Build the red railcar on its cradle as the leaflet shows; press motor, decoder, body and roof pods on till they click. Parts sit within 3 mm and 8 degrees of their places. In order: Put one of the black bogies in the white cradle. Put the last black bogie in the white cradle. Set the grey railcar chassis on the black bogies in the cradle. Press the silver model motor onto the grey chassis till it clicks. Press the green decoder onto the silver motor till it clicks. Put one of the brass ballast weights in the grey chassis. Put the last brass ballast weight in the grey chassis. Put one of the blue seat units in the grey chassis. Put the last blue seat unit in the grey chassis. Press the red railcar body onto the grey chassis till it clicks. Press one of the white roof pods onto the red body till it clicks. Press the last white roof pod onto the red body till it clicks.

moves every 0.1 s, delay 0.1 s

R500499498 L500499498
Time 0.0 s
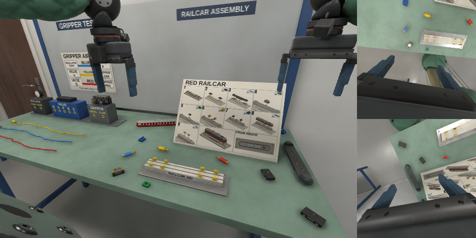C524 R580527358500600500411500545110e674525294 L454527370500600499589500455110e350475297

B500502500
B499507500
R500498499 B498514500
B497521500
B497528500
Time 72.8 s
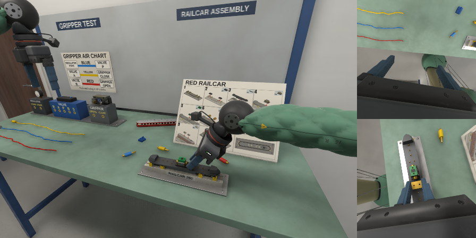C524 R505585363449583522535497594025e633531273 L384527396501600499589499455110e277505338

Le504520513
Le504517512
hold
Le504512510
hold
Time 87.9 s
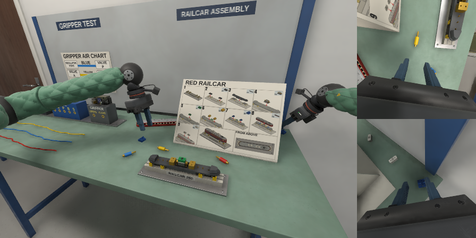C524 R622586432466579551584500554042e631533277 L462575412516598491452500412040e331546396

L479527531507504510500
L488527516505503507500
L496520505503502504497
L499510500502501502500
hold
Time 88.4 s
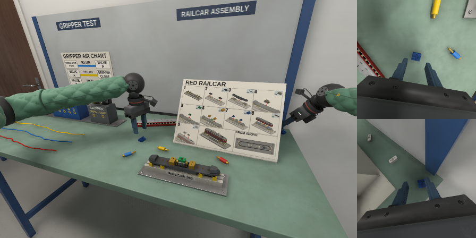C524 R622586432466579551584500554042e631533277 L452587426500600499446499416046e330547395

hold
hold
hold
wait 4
L501498499
hold
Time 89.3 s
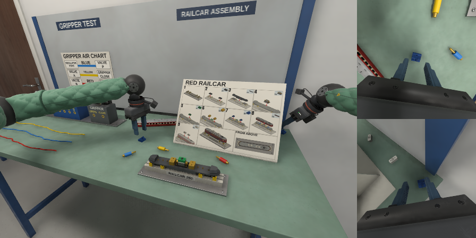C524 R622586432466579551584500554042e631533277 L452587425500600500446500416042e330547395

L500499499
hold
L500500498
L500506499
L500513499
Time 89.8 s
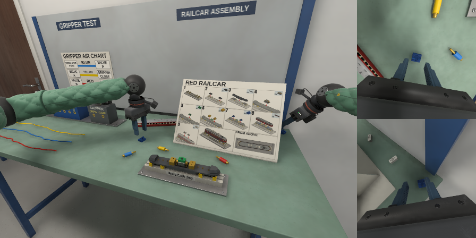C524 R622586432466579551584500554042e631533277 L452588425500600500446500416042e330547395

L499519499
L500519499
L499515499
L500511499
L500505499
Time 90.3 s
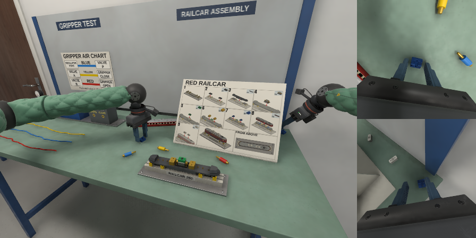C524 R622586432466579551584500554042e631533277 L452597425500600500446500416042e330550395

hold
hold
L499498499500500500476
hold
hold
hold
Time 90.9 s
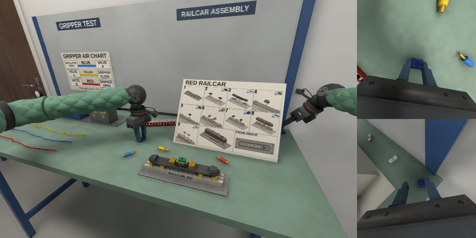C524 R622586432466579551584500554042e631533277 L452598425500600500446500416028e330551394

hold
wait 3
L500489499
L500479499
L500473499
L500474499e508492506
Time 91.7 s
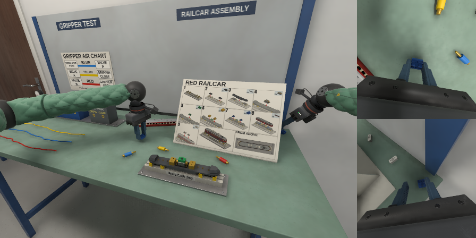C524 R622586432466579551584500554042e631533277 L452593425500600500446500416028e330550395

L500483499
hold
hold
hold
L501487496500499500500
L503476491500498500500
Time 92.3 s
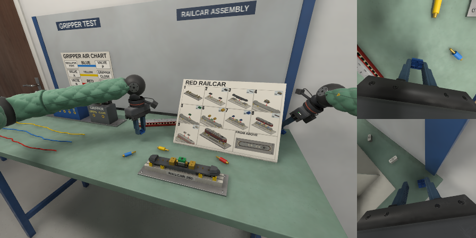C524 R622586432466579551584500554042e631533277 L452588425500600500446500416028e330547396

L510469480500497500500
L516470469500496500500
L522476460500495500500
L524484455500495500500
L526490451500496500500e532502514
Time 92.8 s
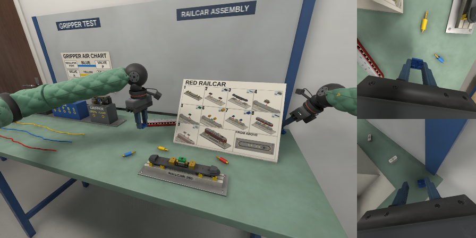C524 R622586432466579551584500554042e631533277 L459575414500600500451500413028e336544399

L525495452500496500500
L525498450499495500500e535499513
L525500450499495500500e534491514
L526501450500495500500
L525504453500496500500
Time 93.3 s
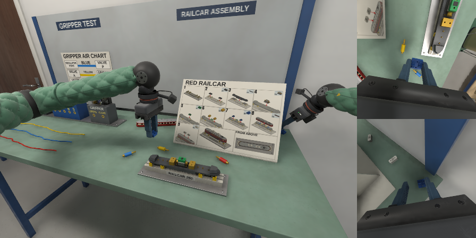C524 R622586432466579551584500554042e631533277 L473573390499600500459500409028e351542406

L523510456499496499500
L518516464499496499500
L510521478
L503521491500499500500
L499513499
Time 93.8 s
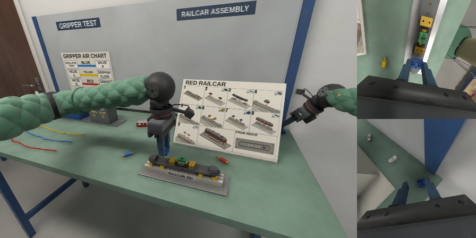C524 R622586432466579551584500554042e631533277 L485580370499600500465500406028e368548411

hold
hold
hold
hold
hold
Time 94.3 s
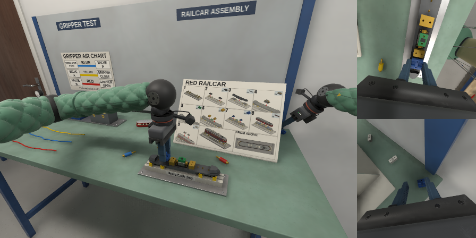C524 R622586432466579551584500554042e631533277 L485583370499600500466500406028e368550410

L498499500
hold
hold
hold
L498501500
L498504500
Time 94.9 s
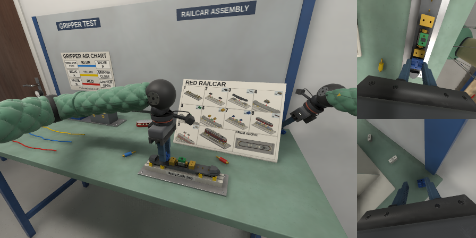C524 R622586432466579551584500554042e631533277 L485583370499600500466500406028e368550410

L498505499
L498504499
L499503499
L499502500
L499502500
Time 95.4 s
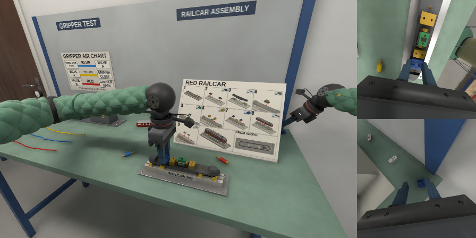C524 R622586432466579551584500554042e631533277 L484586370499600500466500406028e367551410

hold
L499501499
hold
hold
L499500499500500500514
L499500499500500500511
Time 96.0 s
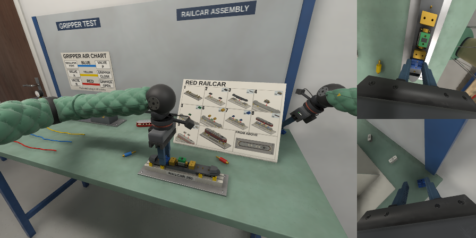C524 R622586432466579551584500554042e631533277 L484587370499600500466500406028e367552410

hold
hold
L498492500
L498479500
L499473502500496500500
